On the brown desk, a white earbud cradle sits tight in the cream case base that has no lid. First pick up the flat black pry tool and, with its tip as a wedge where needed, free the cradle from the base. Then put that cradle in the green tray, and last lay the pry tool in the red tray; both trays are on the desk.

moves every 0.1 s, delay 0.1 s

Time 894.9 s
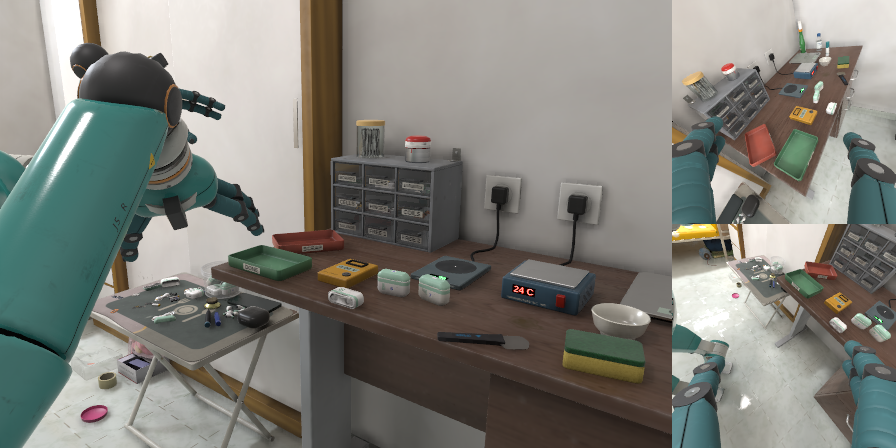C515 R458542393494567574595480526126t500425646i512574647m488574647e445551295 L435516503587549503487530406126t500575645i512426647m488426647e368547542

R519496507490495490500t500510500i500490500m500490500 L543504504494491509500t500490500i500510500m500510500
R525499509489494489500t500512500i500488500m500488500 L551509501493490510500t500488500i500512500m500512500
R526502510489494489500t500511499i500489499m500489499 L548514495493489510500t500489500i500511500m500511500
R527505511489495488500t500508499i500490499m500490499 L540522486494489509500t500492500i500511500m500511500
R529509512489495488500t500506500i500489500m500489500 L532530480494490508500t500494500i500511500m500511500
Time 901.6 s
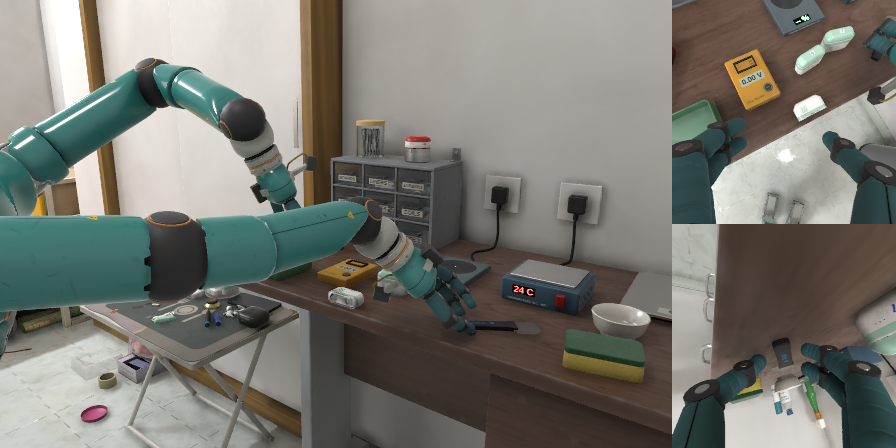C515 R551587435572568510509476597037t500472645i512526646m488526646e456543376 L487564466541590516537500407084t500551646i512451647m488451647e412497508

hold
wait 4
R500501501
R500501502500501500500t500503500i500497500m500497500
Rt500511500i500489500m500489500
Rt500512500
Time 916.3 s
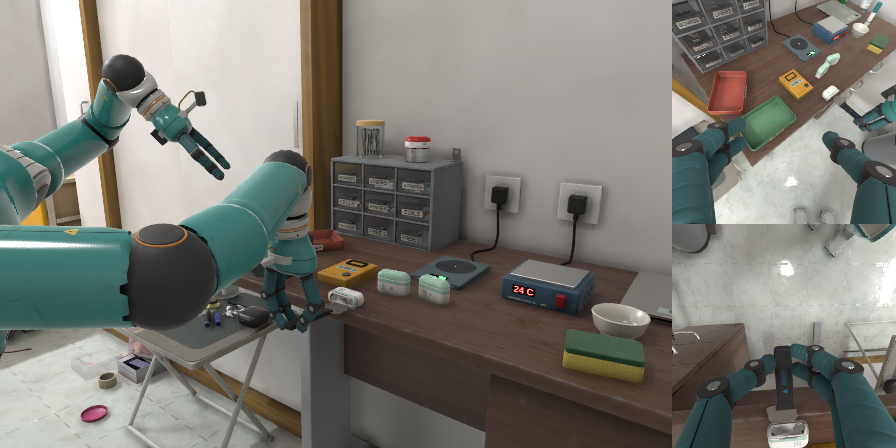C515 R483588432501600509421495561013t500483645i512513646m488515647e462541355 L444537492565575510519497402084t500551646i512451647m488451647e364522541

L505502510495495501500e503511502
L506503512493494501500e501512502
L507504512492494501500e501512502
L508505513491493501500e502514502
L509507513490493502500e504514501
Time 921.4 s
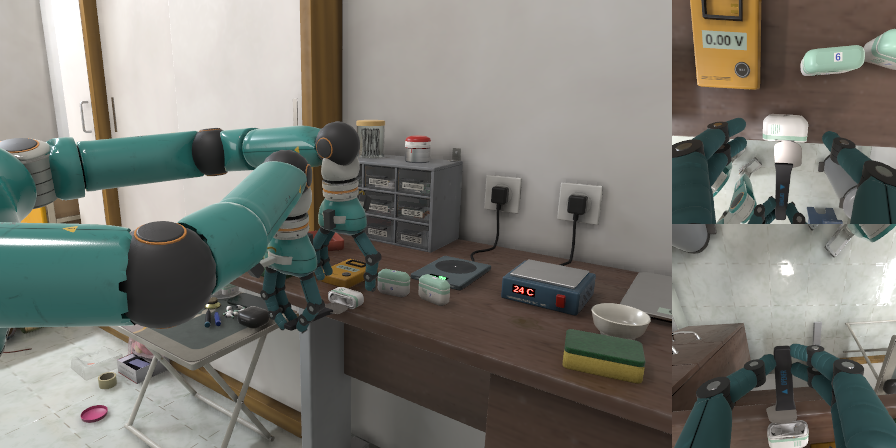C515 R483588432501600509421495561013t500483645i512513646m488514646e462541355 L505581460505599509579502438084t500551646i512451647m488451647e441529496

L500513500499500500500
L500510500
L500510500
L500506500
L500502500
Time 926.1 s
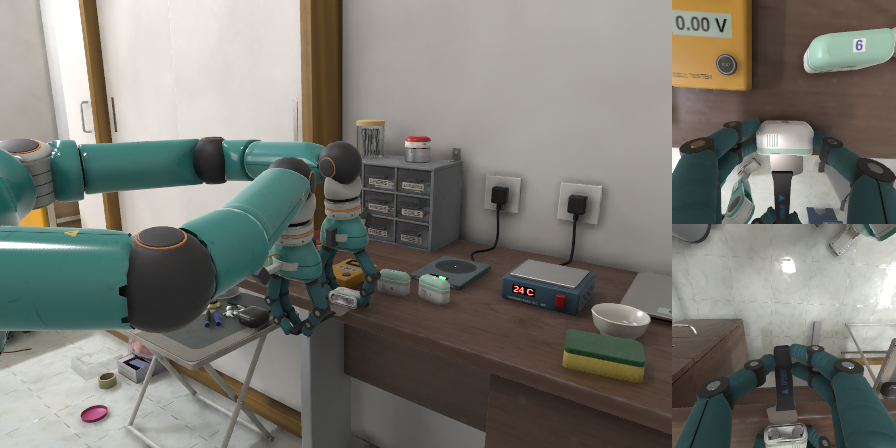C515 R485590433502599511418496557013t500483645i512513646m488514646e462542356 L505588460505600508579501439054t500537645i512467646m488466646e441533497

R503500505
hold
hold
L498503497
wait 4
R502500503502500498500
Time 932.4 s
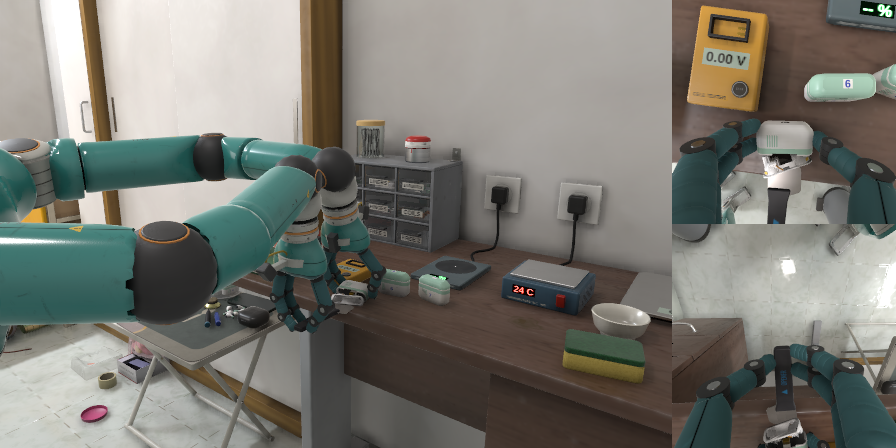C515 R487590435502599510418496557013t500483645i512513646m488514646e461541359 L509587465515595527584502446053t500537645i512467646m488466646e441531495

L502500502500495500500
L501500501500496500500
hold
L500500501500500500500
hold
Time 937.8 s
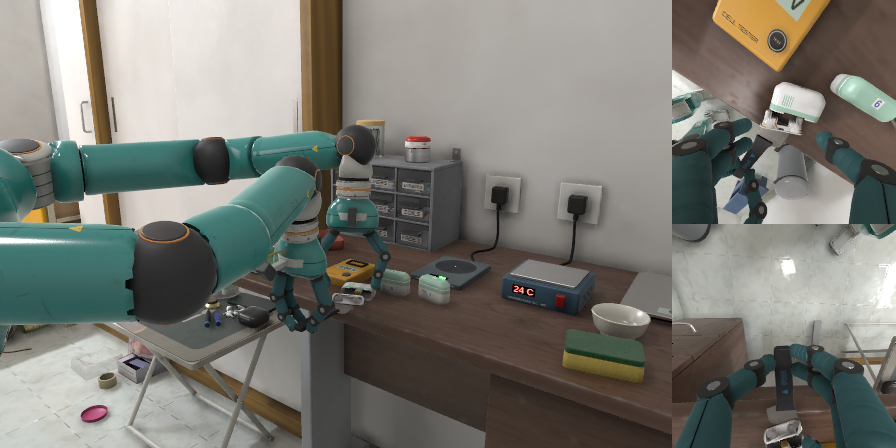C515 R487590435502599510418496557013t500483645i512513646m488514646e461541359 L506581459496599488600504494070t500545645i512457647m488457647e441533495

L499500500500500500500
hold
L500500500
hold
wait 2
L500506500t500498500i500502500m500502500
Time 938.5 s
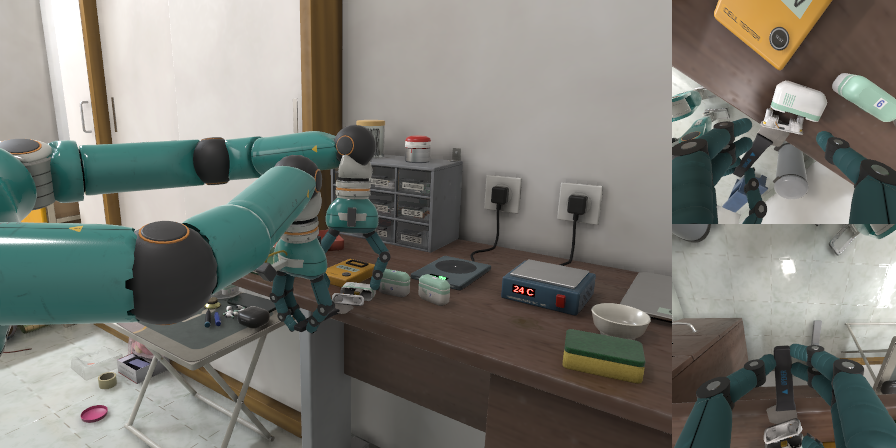C515 R487590435502599510418496557013t500483645i512513646m488514646e461541359 L506581459496599488600504494070t500545645i512457647m488457647e441534496

L499511500t500494500i500505500m500505500
L499513500t500497500i500502500m500502500
L500511501t500491499i500507499m500507499
L500509500t500501500i500499500m500499500
L500506500t500502500i500499500m500499500
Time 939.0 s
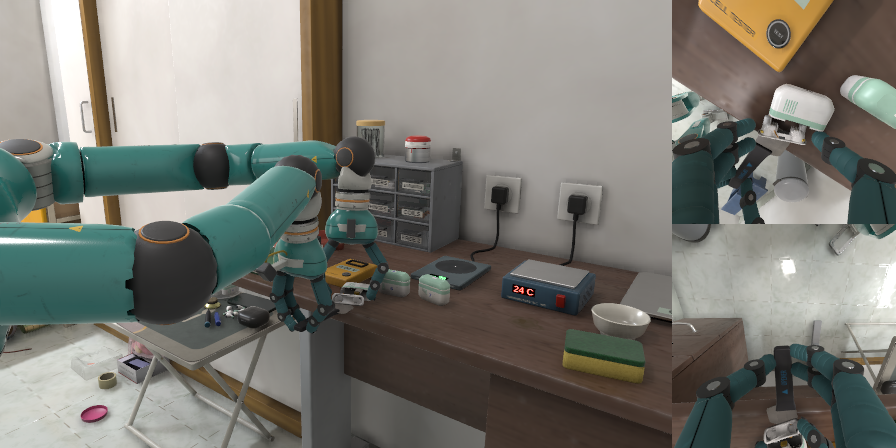C515 R487590435502599510418496557013t500483645i512513646m488514646e461541359 L506587459496599488600504494058t500538645i512462646m488462646e441536496

L500503500
hold
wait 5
Lt500492500i500508500m500508500
Lt500488500i500512500m500512500
Lt500488500i500511500m500511500
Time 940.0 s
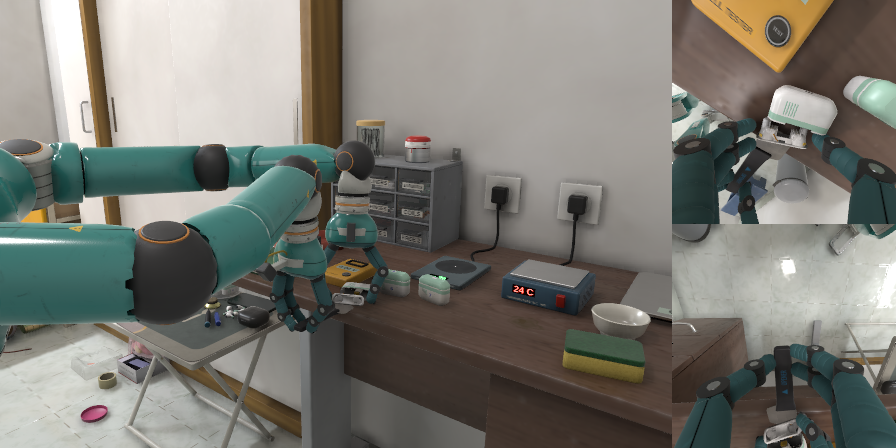C515 R487590435502599510418496557013t500483645i512513646m488514646e461541359 L506588459496599488600504494056t500537645i512464647m488464646e441537496

Lt500497500i500503500m500503500
Lt500494499i500505499m500504499
Lt500490497i500508498m500506498
Lm500506499
Lt500490498i500511498m500506499
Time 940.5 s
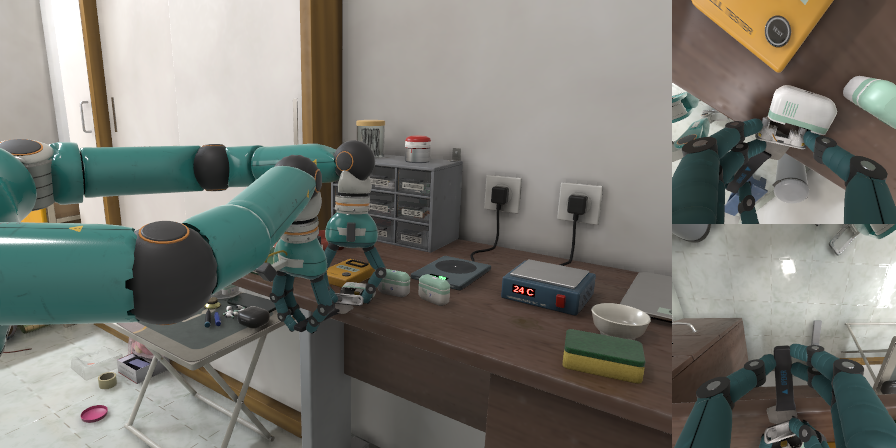C515 R487590435502599510418496557013t500483645i512513646m488514646e461541359 L506588459496599488600504494041t500529645i512469647m488474645e441537496

Li500513498
Lm500503500
Lt500491498i500514497m500502500
L500500499i500513497
L500498498t500492498i500511498m500500501
L500496498t500493499i500510499m500499501
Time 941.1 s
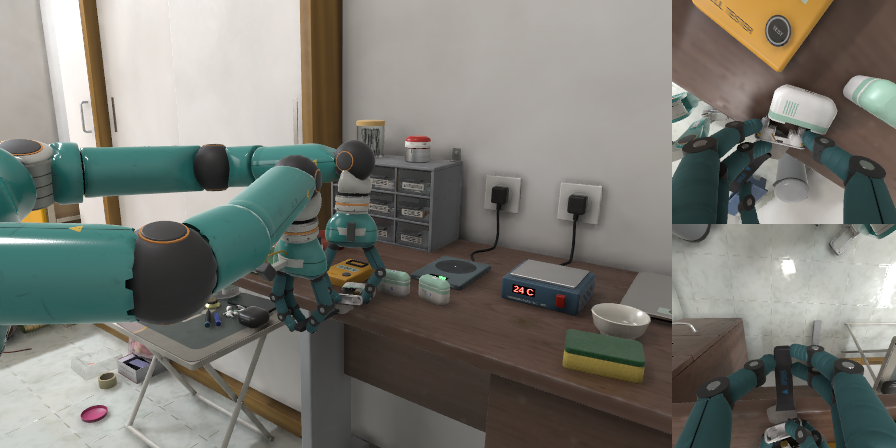C515 R487590435502599510418496557013t500483645i512513646m488514646e461541359 L506588458496599488600504494037t500528645i512469647m488480645e441537496

L499494499t500495500i500508499m500497501
L499494499t500498500i500507499m500496501
L500493500
L500495500
L500498500
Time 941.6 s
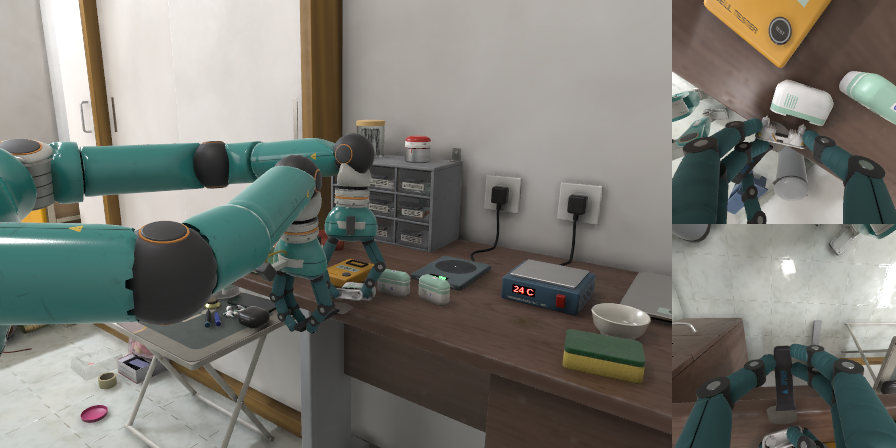C515 R487590435502599510418496557013t500483645i512513646m488514646e461541359 L506584458496599488600503494040t500530646i512469647m488476646e441535496

hold
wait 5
L499487501
L497476504
L491475514500503500500
R500499499 L483482526500506500500e485489526
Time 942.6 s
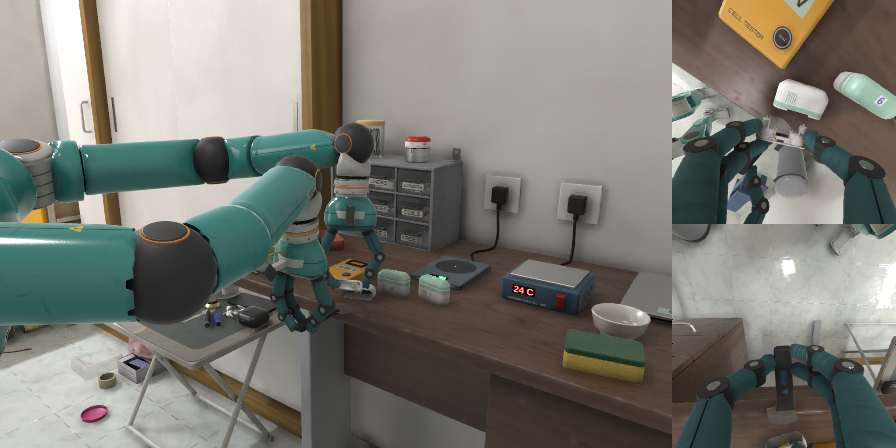C515 R487590435502599510418495557013t500483645i512513646m488514646e461541359 L505579459496599488600503494041t500530646i512469647m488475646e441533497

R503495498500500499500 L477487535500507500500
R508491495501501499500 L473491539500508501500
R516492491 L472494538500510500500
R523496488 L471497537500512500500
R526498490500501500500 L471498536500512501500
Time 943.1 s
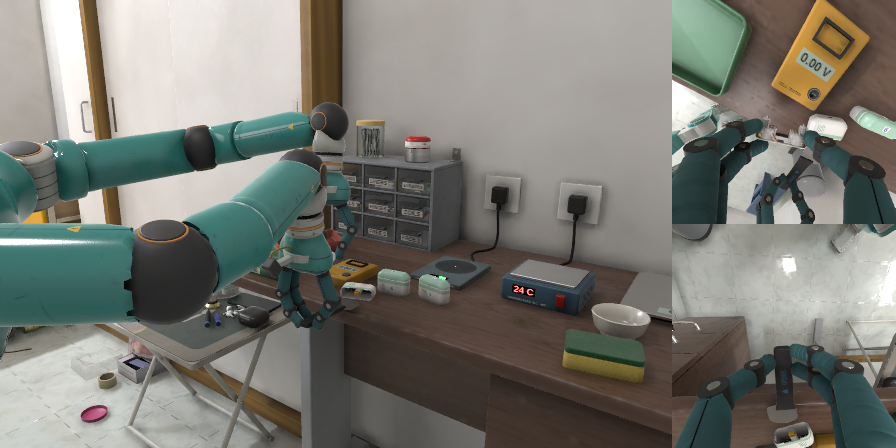C515 R489588434503599511418496557013t500483645i512513646m488514646e462541357 L494572475495599489598503482041t500530646i512469647m488475646e429529514

R526499493 L469499537500512501500
R523500499 L468500537500512500500
R520500505500501499500 L469502536500511500500
R518500511 L471505532500508501500
R518500514 L474507526500505501500
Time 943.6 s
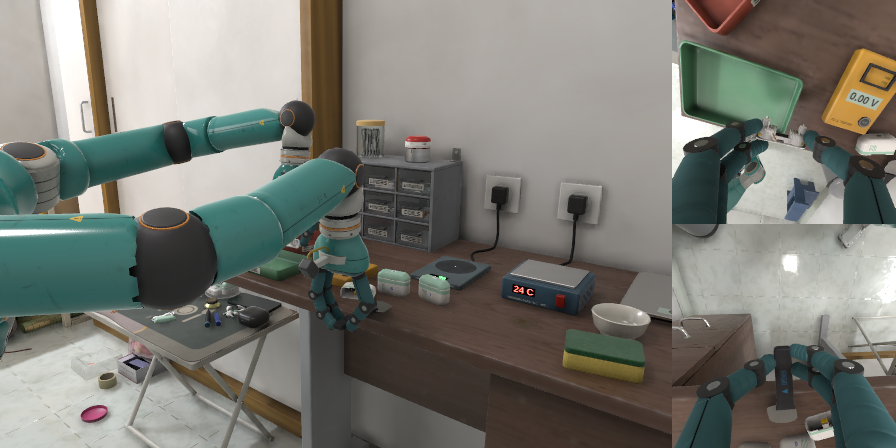C515 R503587431503599511419495558013t500483645i512513646m488514646e461538362 L477572495493599491592503460041t500530646i512469647m488475646e411527528

R517500515500501500500 L478509520
R515500515 L481511517500501500500
R510501510 L487508511
L494503504
R502500499
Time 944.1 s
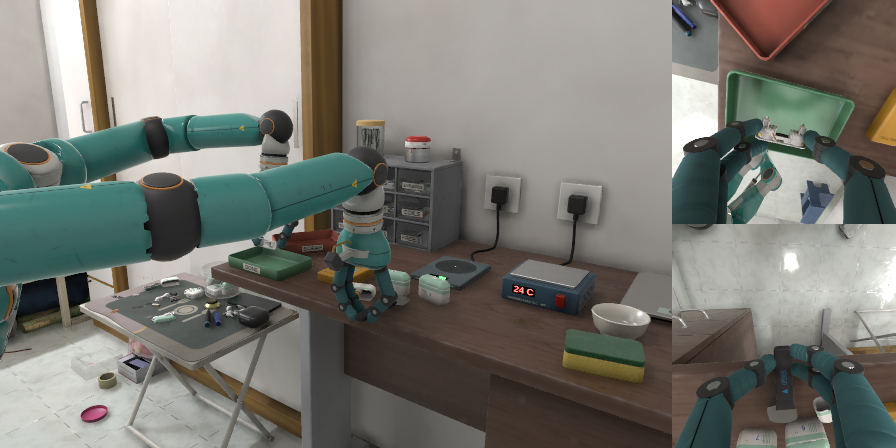C515 R511587438503599511420495559013t500483645i512513646m488514646e454533382 L464577507492599491589503454041t500530646i512469647m488475646e398525535

hold
hold
R500500500
hold
hold
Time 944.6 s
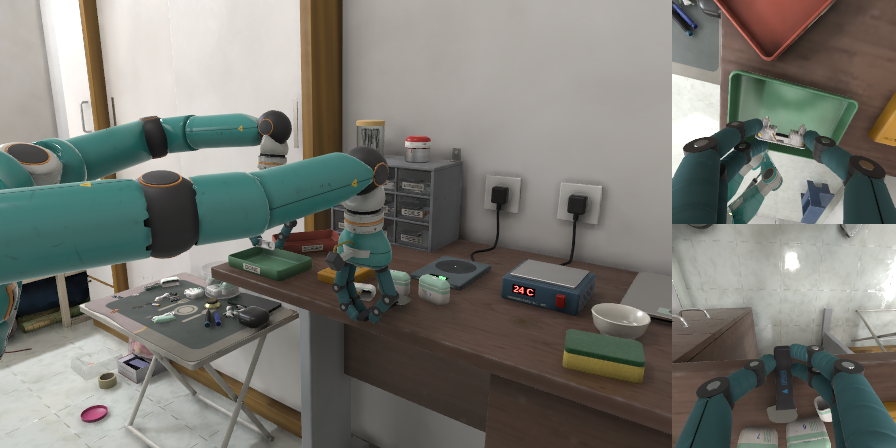C515 R512587438503599511420496560013t500483645i512513646m488514646e454533383 L464577507492599491589503454041t500530646i512469647m488475646e398525535

hold
R500502500 L501508500
R500503500501500500500 L501516499
R500504500 L501518499
R500504500 L501517498
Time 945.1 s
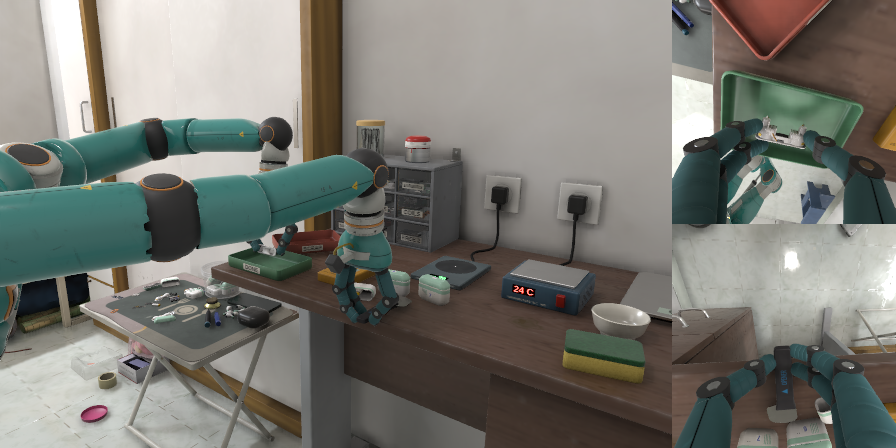C515 R512588438503599512420496559013t500483645i512513646m488514646e454534382 L464581507492599491589503454041t500530646i512469647m488475646e398526535

R500504500 L501513499
R500503500 L501509500
R501502500 L500506500
Ri500479489m500478489 L500505500
hold
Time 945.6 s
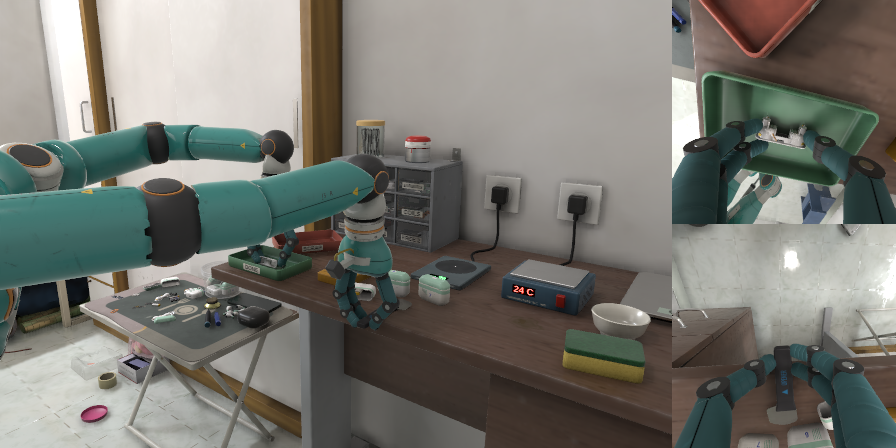C515 R512590438503599512420495560013t500483645i512513646m488514646e454535381 L465587507492599491589503454041t500530646i512469647m488475646e399528535

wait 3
Lt500496499
Lt500495499i500507499
Li500508499m500501500
Lm500501499
hold
hold
Li500508498
R500501500t500519492i500484493m500484493 L500501500t500496499i500506499
Rt500507498i500494498m500494498 Lt500499500i500502500
Rt500499500i500501500m500501500 Lt500501500i500499500m500499500
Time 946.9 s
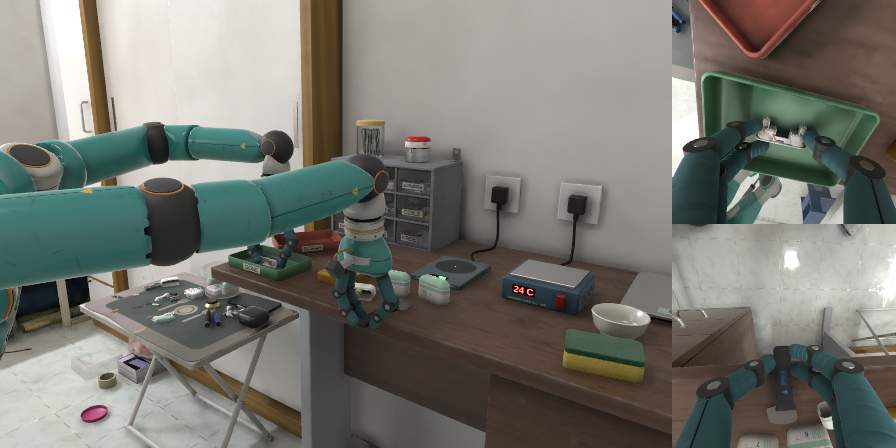C515 R512590438503599512420495560014t500483645i512513646m488514646e454535381 L465587507492599491589503454040t500530646i512469647m488476646e399528535

Rt500498500i500502500m500502500 Lt500502500i500498500m500498500
Rt500497500i500503500m500503500 Lt500504500i500496500m500496500
Rt500496500i500504500m500504500 Lt500505500i500495500m500495500
Rt500490500i500511500m500510500 Lt500510500i500490500m500488501
Rt500493500 Lt500510500i500489500m500489501
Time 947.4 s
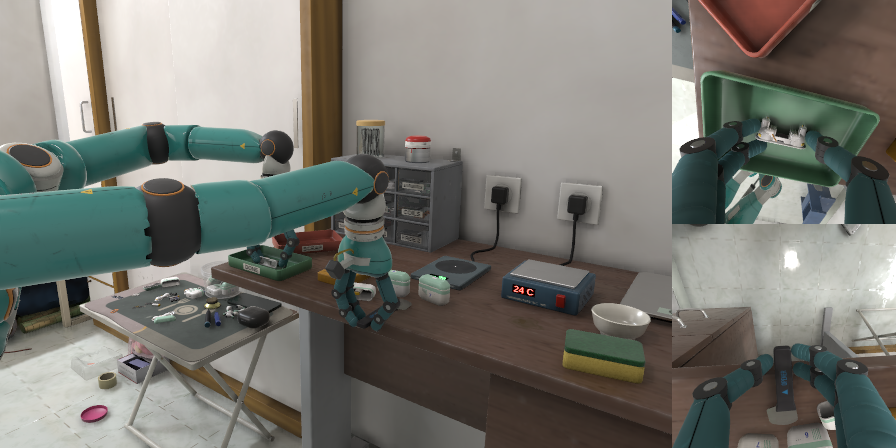C515 R512590438503599512420495560021t500479645i512517646m488518646e454535381 L465587507492599491589503454047t500533646i512466647m488473646e399528535

Lt500509500i500491500m500491501
L500500500t500506499i500494499
hold
Ri500501500 Lt500500499i500499500
Lt500492500i500506500m500504499
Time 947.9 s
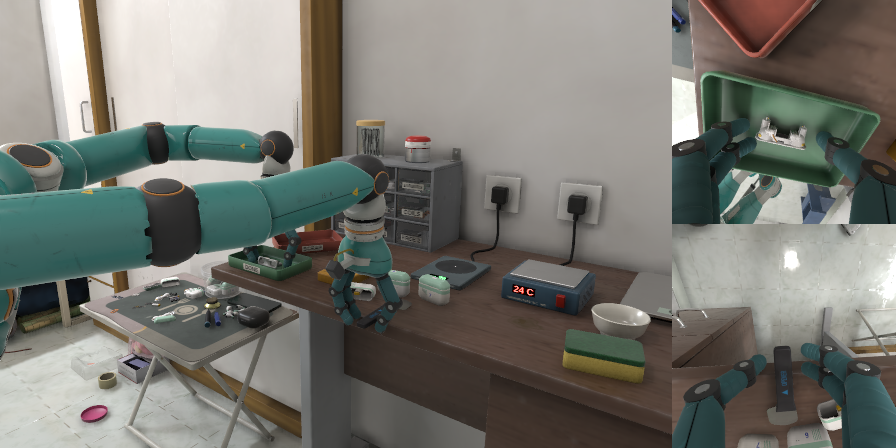C515 R512590438503599512420495560038t500472645i512526646m488527647e454535381 L465587507492599491589503454070t500545645i512454646m488462647e398528535

Lt500496501i500504501m500499500
Li500505500
R499499499 L500498500i500503500
R495496493 L500490500m500499500
R491494486 L500482500e501492498
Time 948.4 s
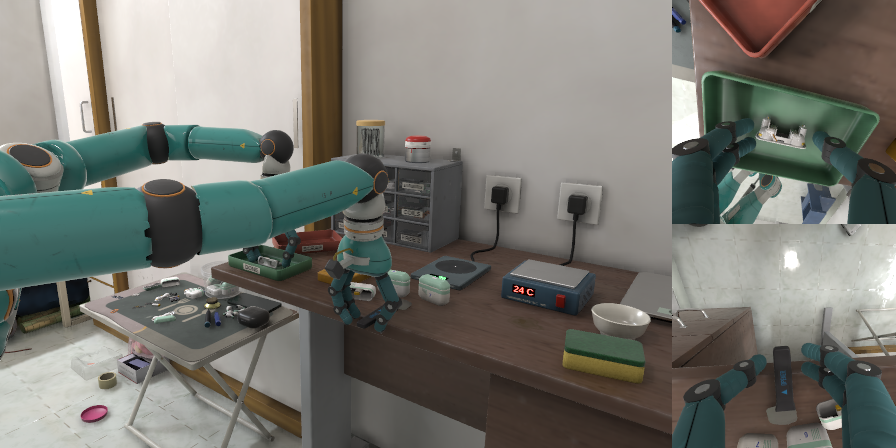C515 R511589438503599512420496560038t500472645i512527646m488527647e455535381 L465586507492599491589503454063t500541646i512460646m488461647e398528535

R491491479501500498500e517503454 L501478499e502491497
R495486472502500496500e515499449 L502477497
R502482465503500494500e511497446 L507479490501501500500t500498500i500501500m500501500
R510479460504500493500 L515484478502503499500t500494499i500505499m500505499
R516476455505500491500 L522490467504503498500t500499500i500501500m500501500
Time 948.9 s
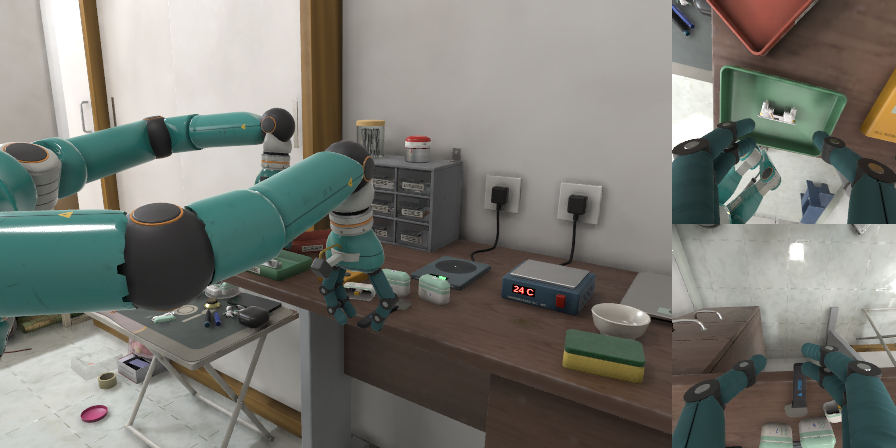C515 R510582423511598515420500560038t500472645i512527646m488527647e463536355 L467575504492599492588503453061t500540646i512461646m488461647e401525534

R517475455505500490500 L526494462504503498500t500492499i500506500m500507500
R517475455505500490500 L528496459504504497500t500498500i500502500m500502500
R516476456505500490500 L528498458504504497500t500495500i500504500m500504500
R513481464504500492500 L527499458504504497500t500489498i500509499m500509499
R507490482502500496500 L527500458504504497500t500499500i500501500m500501500
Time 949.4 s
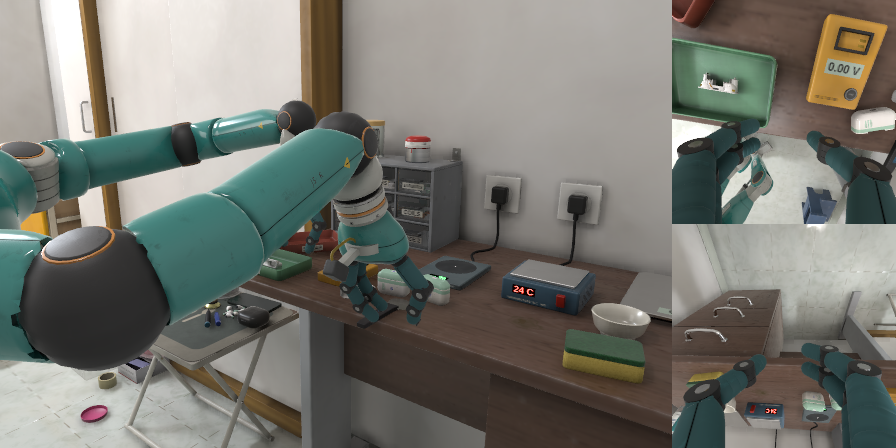C515 R519569399529592525421509560038t500472645i512527646m488527647e462534327 L482572482496600500585503447049t500533645i512466646m488467646e420528523

R502498496 L527502459504503497500t500494499i500505499m500506499
L527504458504503497500t500503502i500500501m500500501
L525505458504503497500t500501501i500500501
L525507457503503497500i500501501m500500501
L525509458503503498500t500498500i500501500m500501500
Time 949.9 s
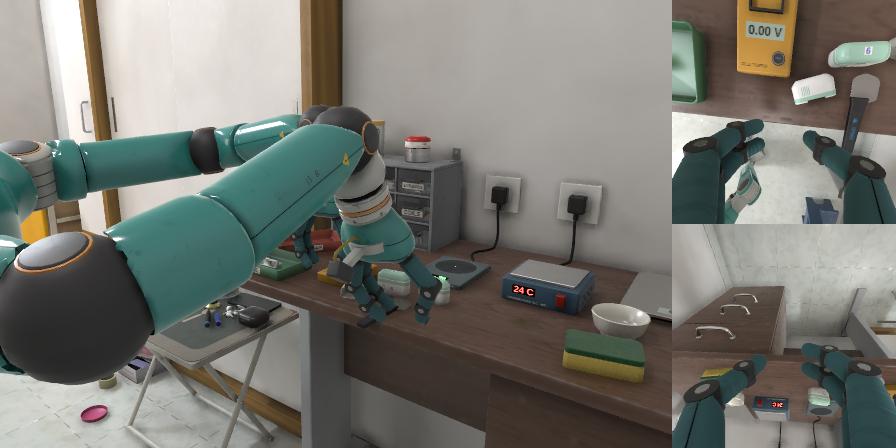C515 R521567397531592526421510560038t500472645i512527646m488527647e460534323 L496574459501600508582504442042t500530646i512470647m488471647e437529503

R500500500 L525510459503503498500t500495499i500504499m500504499
L522511465503503497500t500498500i500501500m500502500
L519512475t500501500i500501500
L516515483t500502500
L515516487t500501500i500501500
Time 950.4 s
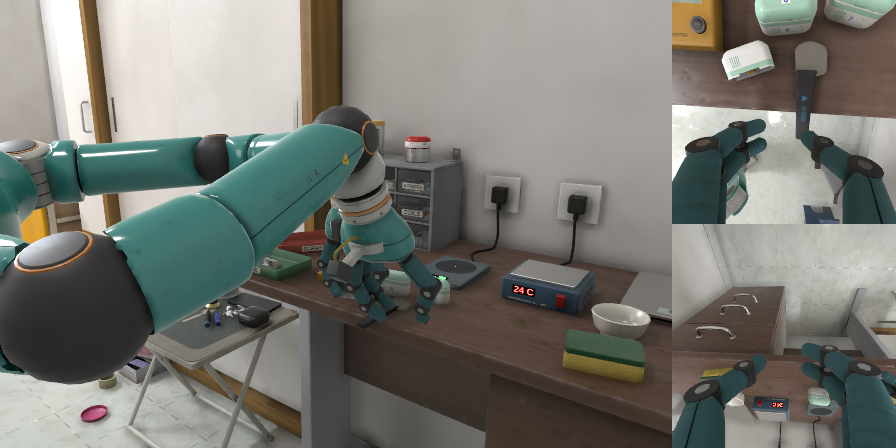C515 R521567397531592525421510560038t500472645i512527646m488527647e460534323 L508579442504599512579504439037t500527645i512472646m488473647e447531480

L511514490
L505507496
hold
hold
L500500500
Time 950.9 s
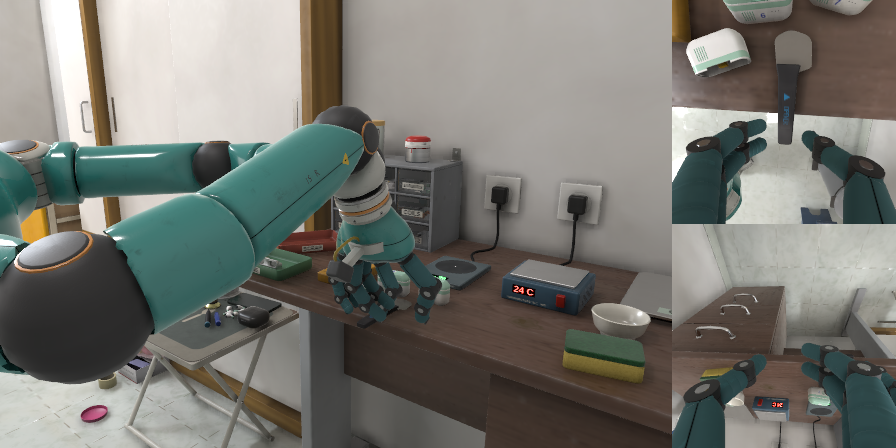C515 R521567397531592525421510560038t500472645i512527646m488527647e460534323 L512584438505599512579503439038t500528645i512473646m488473647e448533473

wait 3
L500503500t500499500i500501500
L500506500500499500500t500501500i500499500m500501499
L500508499t500497500i500502500m500504499
L500508499t500498500m500501500
L499508500t500496500i500503500m500502500
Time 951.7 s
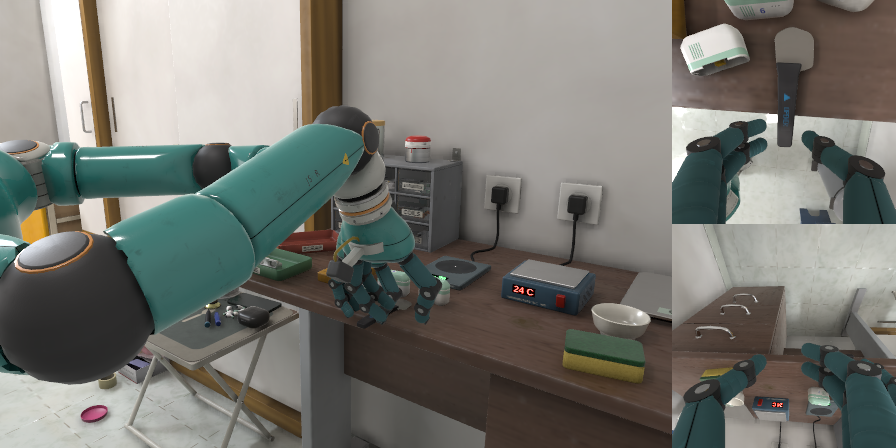C515 R521567397531592525421510560038t500472645i512527646m488527647e460534323 L512587438505599512580503440037t500528645i512473646m488475646e448534473

L499507500500499500500t500501500i500499500m500499500
L500504500t500501500i500500501
Lt500501500
Li500501500
Lt500496500i500505499m500504500
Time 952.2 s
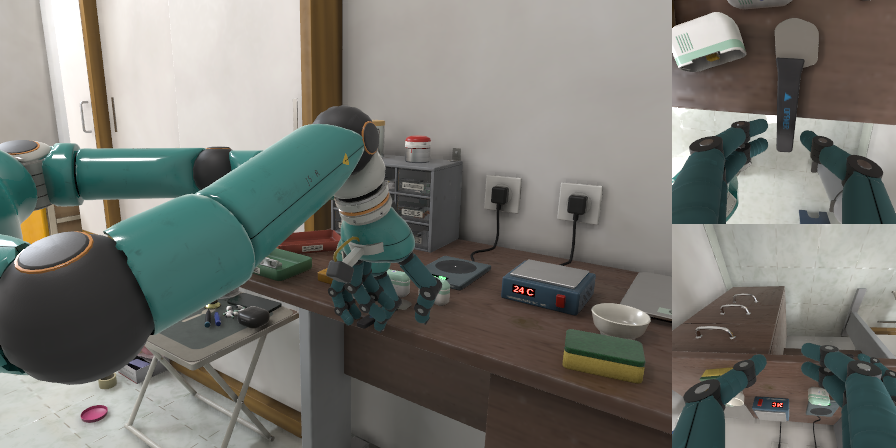C515 R521567397531592525421510560038t500472645i512527646m488527647e460534323 L512589438505599512580503440035t500526645i512475647m488475646e448536474

Li500506499
Lt500496500i500505500m500504500
Lt500496500i500504500m500504500
Lt500496500i500504500m500504500
Lt500496500i500505500m500504500
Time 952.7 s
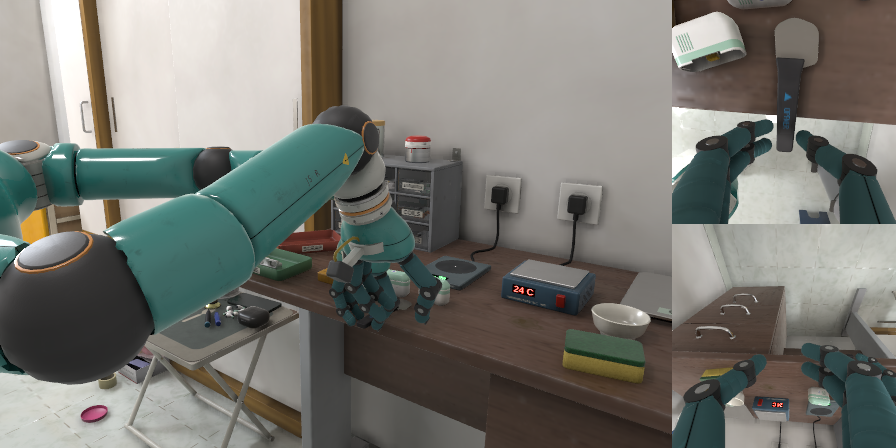C515 R521567397531592525421510560038t500472645i512527646m488527647e460534323 L512589438505599512580503440023t500521645i512481646m488480646e448536474

Lt500496500i500504500m500504500
Lt500496500i500505500m500504500
Lt500501500i500499500m500504500
Lt500499500i500501500m500501500
Lt500489496i500509497m500507498
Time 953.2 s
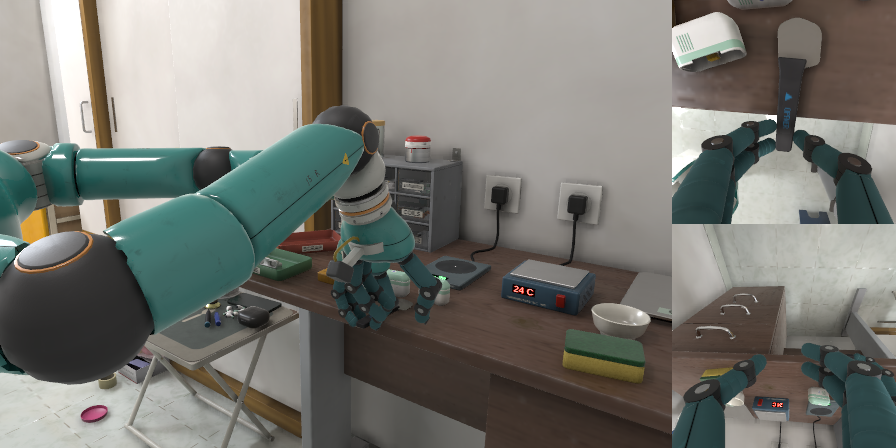C515 R521567397531592525421510560038t500472645i512527646m488527647e460534323 L512589438505599512580503440018t500519646i512484647m488484647e448536474

Lt500478490i500517493m500514494
Lt500473486i500521490m500519491
Li500521490m500519491
Li500522490m500520491
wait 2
L499487499
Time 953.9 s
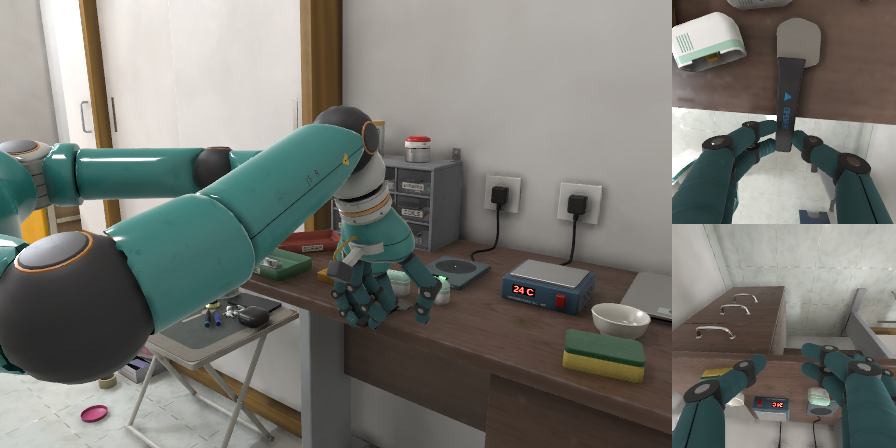C515 R521567397531592525421510560038t500472645i512527646m488527647e460534323 L512589438505599512580503440013t500516645i512485646m488485646e448536474

L499473499
L498468500
L497472505
L494477515500502501500
L490481526500505501500
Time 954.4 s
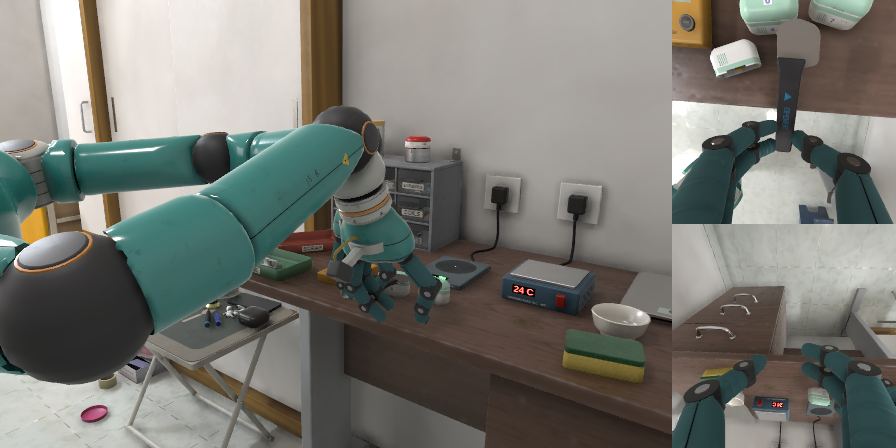C515 R521567397531592526421510560038t500472645i512527646m488527647e460534323 L511576439505599512580503440013t500516645i512485646m488485646e448530474

L485487537500507501500
L483492545499508501500
L482495548499508501500
L482495548500508501500
L482494548500508501500
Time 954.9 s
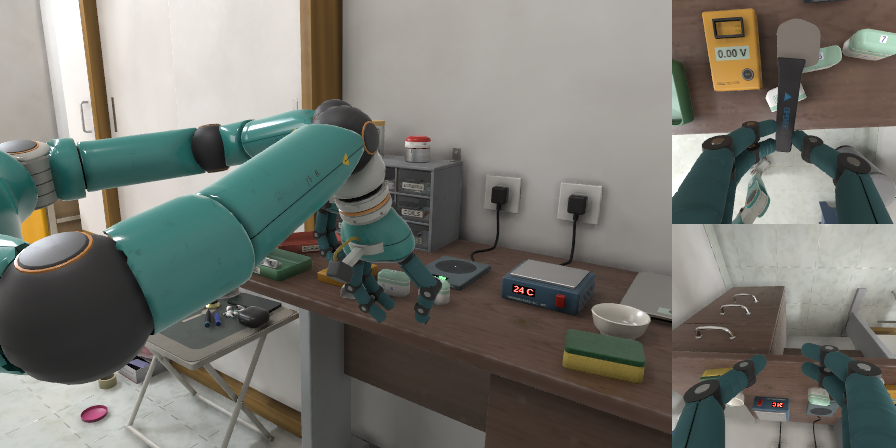C515 R521567397531592526421510560038t500472645i512527646m488527647e460534323 L502570461505599510571504430013t500516645i512485646m488485646e441527495

L482495548499508501500e474495538
L482495548499508501500e473495535
Re500497499 L482496548500507501500e472496530
L482498548500508501500
L482498548500509501500
